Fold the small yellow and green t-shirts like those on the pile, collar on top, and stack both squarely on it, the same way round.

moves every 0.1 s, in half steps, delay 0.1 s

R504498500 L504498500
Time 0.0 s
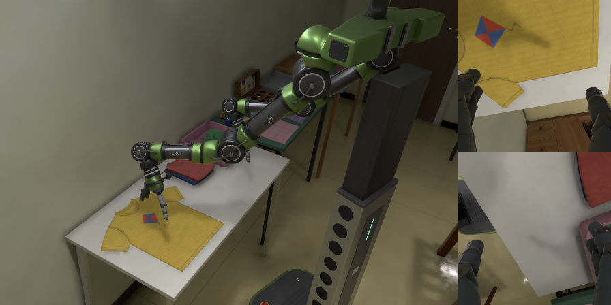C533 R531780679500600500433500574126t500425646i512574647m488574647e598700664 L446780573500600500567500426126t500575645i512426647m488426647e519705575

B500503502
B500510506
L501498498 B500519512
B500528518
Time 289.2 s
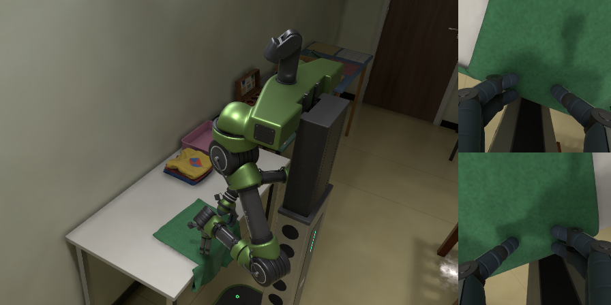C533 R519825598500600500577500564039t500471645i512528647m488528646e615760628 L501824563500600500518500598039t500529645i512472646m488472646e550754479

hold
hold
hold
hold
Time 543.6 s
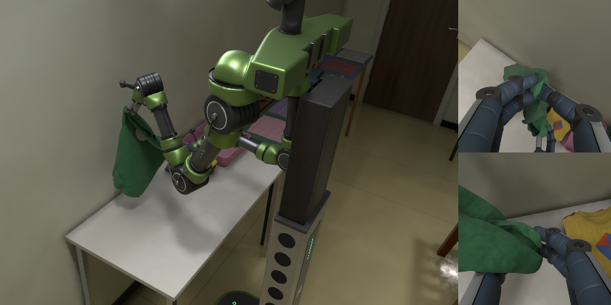C533 R465771658431562538554510583000t500495646i512505648m488505647e579728597 L418696616454585527504472596000t500510645i512496647m488496646e482719543

hold
hold
hold
hold
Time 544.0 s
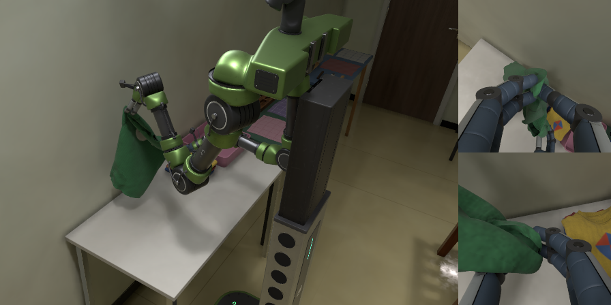C533 R465771658431562538554510583000t500495646i512505648m488505647e579728597 L418696616454585527504472596000t500510645i512496647m488496646e482719543

hold
hold
hold
hold
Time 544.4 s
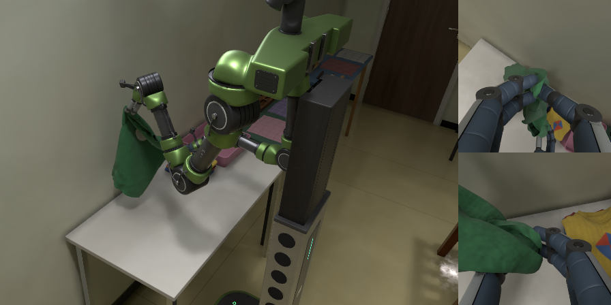C533 R465771658431562538554510583000t500495646i512505648m488505647e579728597 L418697616454585527504472596000t500510645i512496647m488496646e482719543

hold
hold
hold
hold
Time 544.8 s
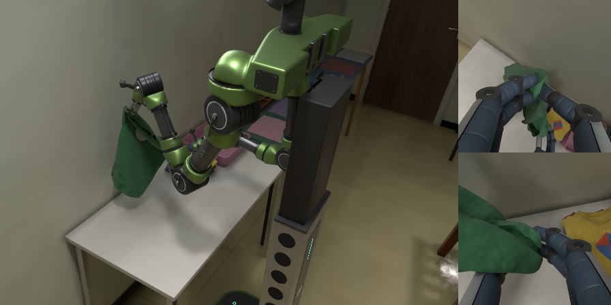C533 R465771658431562538554510583000t500495646i512505648m488505647e579728597 L418697616454585527504472596000t500510645i512496647m488496646e482719543

hold
hold
hold
hold
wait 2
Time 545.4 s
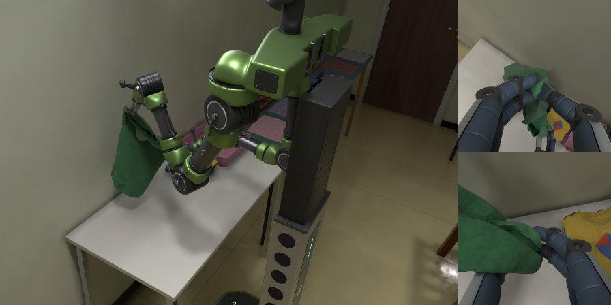C533 R465771658431562538554510583000t500495646i512505648m488505647e579728597 L418697616454585527504472596000t500510645i512496647m488496646e482719543

R502476510497500496500 L494502480
R501454521495502491500 L485506462500502500500
R500436529494502489500 L479508450
R499434530494502489500 L476508447
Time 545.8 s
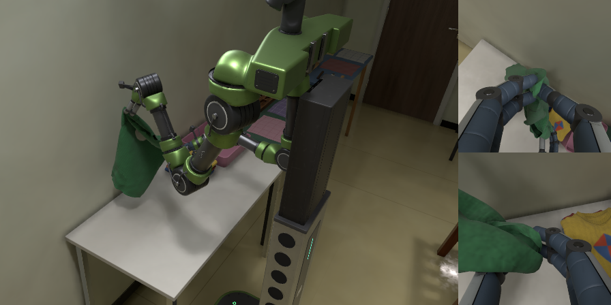C533 R465768660432563537555510583000t500495646i512505648m488505647e578728598 L417697614454585527504472596000t500510645i512496647m488496646e482719541

R497430530494504489500 L478508448
R494430526495504491500 L479508450
R493428521495502491500 L482508454
R490426517495502491500 L483508457
